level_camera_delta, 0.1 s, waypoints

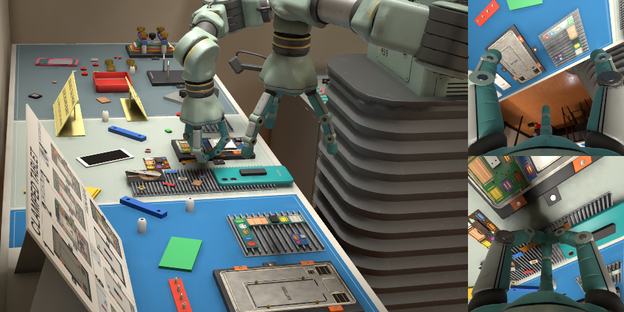R -22 664 1543, 12 99 3, 71 -6 -71, 0, tips 0 -9 134, 4 2 133, -8 6 134. L 109 475 1203, 0 100 0, -22 0 97, 142, tips 0 82 147, 71 -41 147, -71 -41 147. Base. Camera 696, 2 39 92, 100 -6 0

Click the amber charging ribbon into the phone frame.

R500497500500500500500t500506496i493497495m508494494 L500500500500500500500 B499500500
